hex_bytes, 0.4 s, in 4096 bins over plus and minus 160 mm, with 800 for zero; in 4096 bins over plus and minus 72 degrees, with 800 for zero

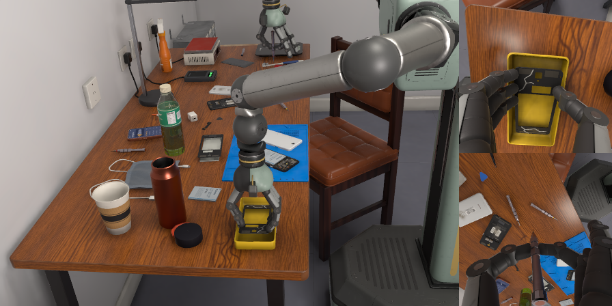R 110 557 1691, 1 100 0, 79 -1 -61, 5, tips 0 -13 129, 23 81 144, 0 10 131, -23 81 144. L 4 724 939, -1 99 -16, -99 1 11, 51, tips 0 35 145, 23 -33 146, 0 -33 146, -23 -33 147. Base. Camera 770, -4 49 87, 100 8 0

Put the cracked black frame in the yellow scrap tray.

7FD8067FC800800800FFF8008008008008008008008008008008008007F1806852800800800B70800800800800800800800800800800800800800800800
